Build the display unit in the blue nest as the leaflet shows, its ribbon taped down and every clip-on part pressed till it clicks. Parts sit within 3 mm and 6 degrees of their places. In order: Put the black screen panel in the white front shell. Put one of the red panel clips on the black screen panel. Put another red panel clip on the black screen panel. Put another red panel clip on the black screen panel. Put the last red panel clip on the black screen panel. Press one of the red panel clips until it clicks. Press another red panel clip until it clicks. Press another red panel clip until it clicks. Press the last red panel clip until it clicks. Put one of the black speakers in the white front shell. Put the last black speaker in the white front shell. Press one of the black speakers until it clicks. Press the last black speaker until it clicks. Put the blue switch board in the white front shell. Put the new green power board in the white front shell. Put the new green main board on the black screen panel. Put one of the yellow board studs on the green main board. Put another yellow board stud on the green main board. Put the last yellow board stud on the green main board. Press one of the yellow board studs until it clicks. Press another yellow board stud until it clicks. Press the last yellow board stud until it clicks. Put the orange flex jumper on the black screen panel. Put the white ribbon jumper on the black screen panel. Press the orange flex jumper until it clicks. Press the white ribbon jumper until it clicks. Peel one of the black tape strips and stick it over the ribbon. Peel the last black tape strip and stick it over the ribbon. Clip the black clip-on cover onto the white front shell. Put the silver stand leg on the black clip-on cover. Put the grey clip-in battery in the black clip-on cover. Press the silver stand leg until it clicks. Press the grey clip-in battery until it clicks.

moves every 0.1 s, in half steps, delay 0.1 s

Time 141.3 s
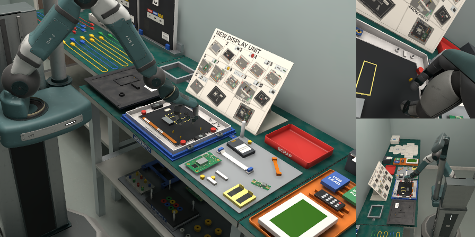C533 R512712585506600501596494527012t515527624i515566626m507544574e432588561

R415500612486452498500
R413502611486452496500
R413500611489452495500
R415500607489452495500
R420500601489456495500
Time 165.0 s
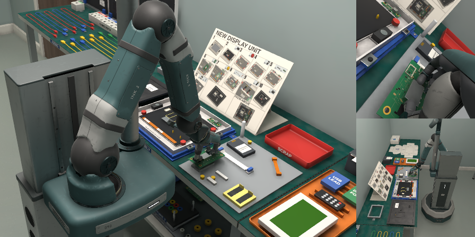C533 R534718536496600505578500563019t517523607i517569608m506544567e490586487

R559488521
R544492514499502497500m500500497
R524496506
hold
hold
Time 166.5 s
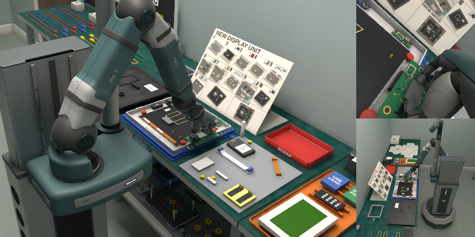C533 R526716566498600504579499561019t517523607i517569608m506544563e473588513

B461500499
B475500500
B490500500
hold
hold
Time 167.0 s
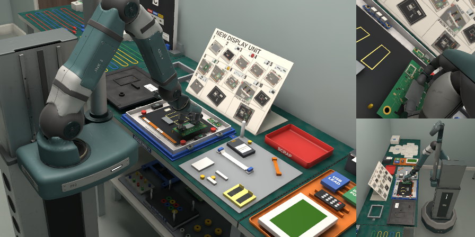C533 R519716575498600504579499561019t517523607i517569608m506544563e465588522

hold
hold
hold
hold
R488500517501498503500
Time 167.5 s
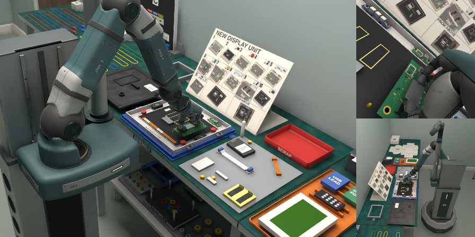C533 R519716575498600504579499561019t517523607i517569608m506544563e466588522

R479502530503498503500
R484502522
hold
R497498501
hold
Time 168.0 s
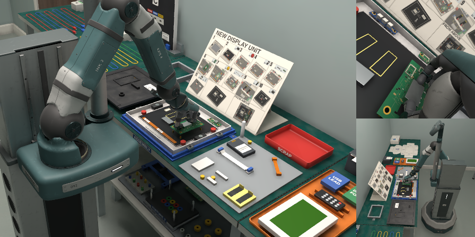C533 R516716579496600505578500562019t517523607i517569608m506544563e465588524

R500500500500500500500
R500500500
R500506500
R500516500
R501522498
R501520498
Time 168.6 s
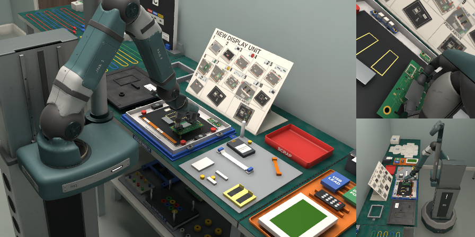C533 R516718579496600505578500562019t517523607i517569608m506544563e466590526

R500516500
R500514500
R500510500
R500506500
hold
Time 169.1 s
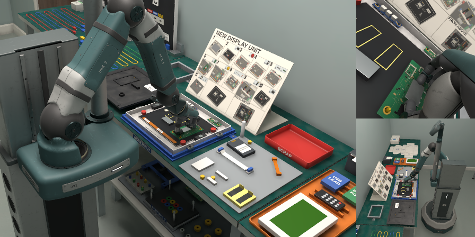C533 R516722579496600505578500562019t517523607i517569608m506544563e468592527

hold
R498500499499500502500t499502499i500496499
R498498499t500499500i500499500
R500498500t500498500i500502500
Rt500495500i500504500
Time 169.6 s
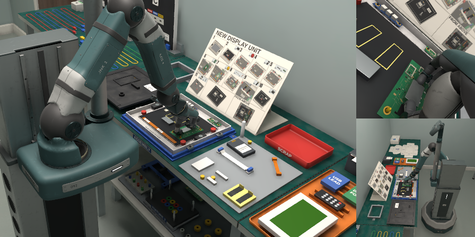C533 R516722579496600505578500562020t517522607i517570608m506544563e468592527

Rt497493500i499508499m500500503
R500496500t499494500m500500506
R500484500t499498500m500499508
R501472494t501500500i500501500m500499507
R504472465497500497500m500500505
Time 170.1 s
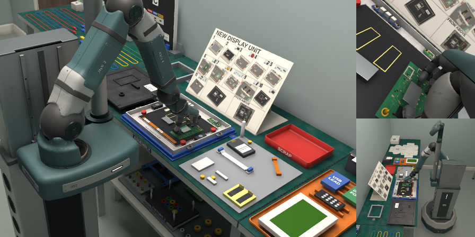C533 R516720579496600505578500562030t516516607i516578607m506543570e467591527

R509480434494500493500
R513488408491500490500m500501502
R517494394489500489500
R518498386488502488500
R519502380485504489500
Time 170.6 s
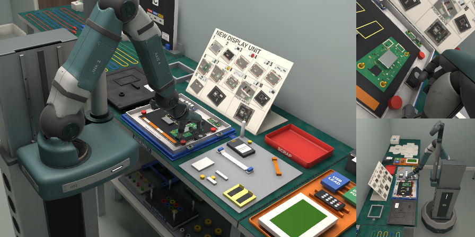C533 R519716554505600497579498561030t516516607i516577607m506544574e465584514

R519502378485506489500
R519500380484506491500
R519500384484508491500
R518504392486508492500
R514508415487506495500
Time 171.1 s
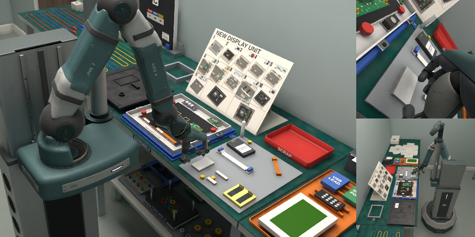C533 R524716523513598483583499556030t516516607i516577607m506544574e466582503

R512510440491504496500
R508508466
R502504486
hold
hold
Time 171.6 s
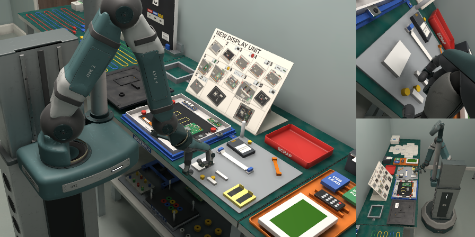C533 R525718515514597479584500555030t516516607i516577607m506544574e468582500

hold
hold
R506506501500500500500t501511499i501490500
R511512500t500502500i500498500
R512514498t500502500i500497500
R511512500t500501500i500495500
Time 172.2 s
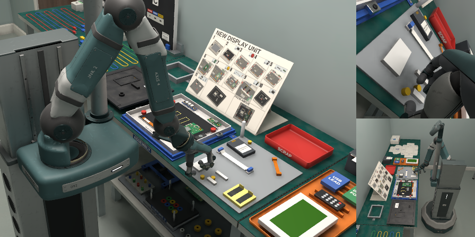C533 R527720515514597479584500555023t516520607i516573608m506544574e471584501

R511514500i500495500
R509516499500502500500i501495500
R504520500t500504500
R502524501500500500500t501504500
R500518500
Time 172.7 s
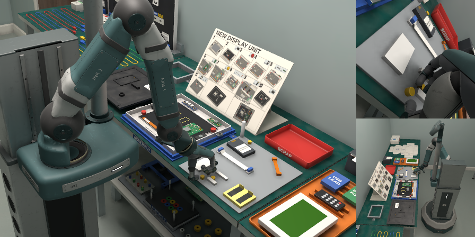C533 R529725515514597479584500554016t517525607i518567608m506544574e477588502

Rt500500499i500498499
Rt500501499i500496499m500500498
Rt500504498i501494498m500500497
Rt500502499i500496499m500500497
Ri500499501m500500497
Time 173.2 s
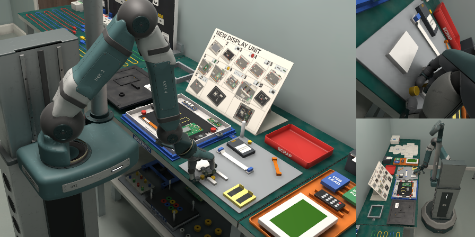C533 R529726515514597479584500554010t517528605i518562606m506544571e478589502

Rt501503501i500498502m500500503
Ri500497502
Rt500504501i500496501
Rt500504500i501495500
Rt500504500i501495500
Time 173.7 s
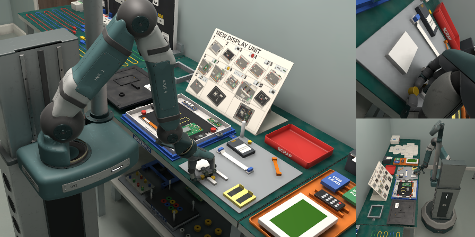C533 R529725515514597479584500554004t518532606i518559608m506544574e477588502

Rt500501500i500499500
Rt500500499i500499499m500500499
Rm500500497
R500500500t500502499i500497499
R500484500m500500497
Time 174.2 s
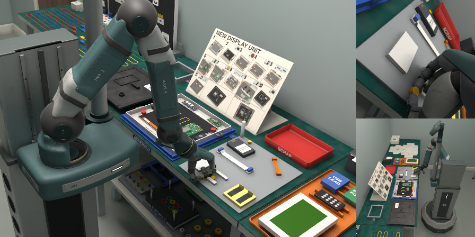C533 R529726515514597479584500554004t517532606i518558607m506544572e477589502

R500468504m500500497
R500462522500494500500m500500497
R501464548500488500500
R502474581500480500500
R501486609500472500500
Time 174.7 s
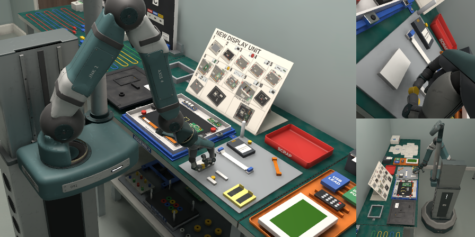C533 R529717525515597480579500562003t517533606i518558608m506544568e469584504

R501494624500470500500
R501500631502472501500
R501500635502474501500
R499500634502474501500
R499500630501476498500
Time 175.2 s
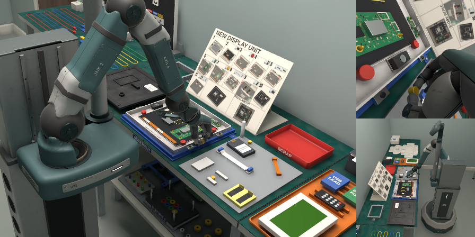C533 R531716559520597484560501580003t517533606i518558608m506544568e469588518

R498500621503478499500
R497500599502484501500
R497500573502490501500
R496500540
hold
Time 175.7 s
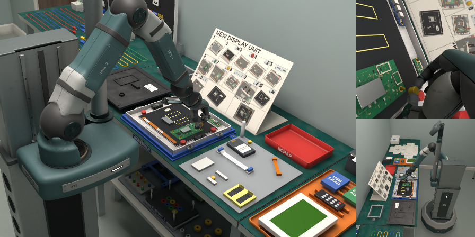C533 R531716582522597487549501587003t517533606i518558608m506544568e470593527

hold
hold
R500510500501498498500
R500522500
R500528500500500500500
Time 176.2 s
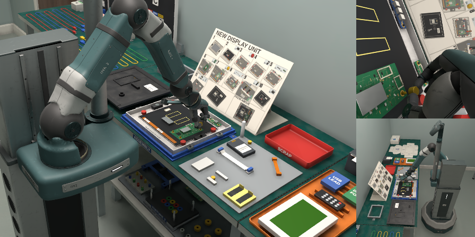C533 R531719582523597488549500587003t517533606i518558608m506544568e471594528

R500526500
R500516500
hold
hold
Ri500499500
R500498500t501500500i500499500
